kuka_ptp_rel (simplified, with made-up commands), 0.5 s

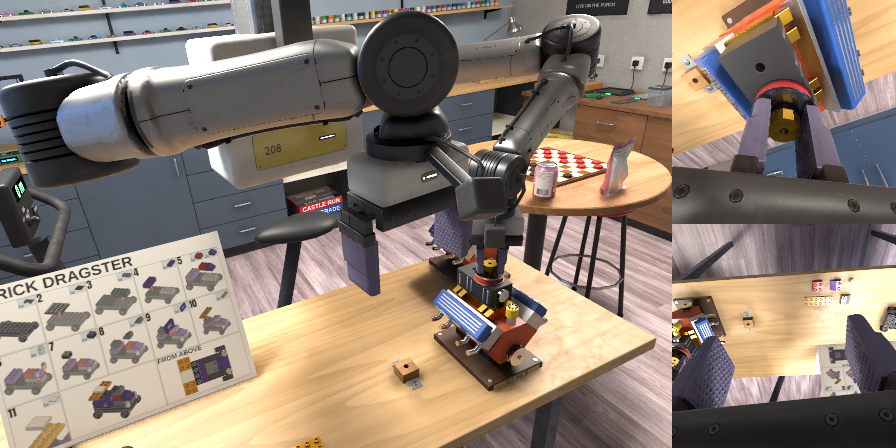R joints 100 28 -89 79 -83 97 -128, 603 -148 432, 0 0 -100, 0 -100 0, 94. L joints 101 42 -126 123 81 -62 -144, 411 195 206, 0 0 -100, 69 72 0, 24. Torso joints 574. Base. Camera 889 -380 645, -79 43 -43, 51 85 -8

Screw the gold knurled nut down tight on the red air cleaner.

L: PTP_REL {A1 1.09, A2 -0.60, A3 -1.43, A4 0.08, A5 0.33, A6 1.12, A7 -17.23}
L: GRIP(0.0)
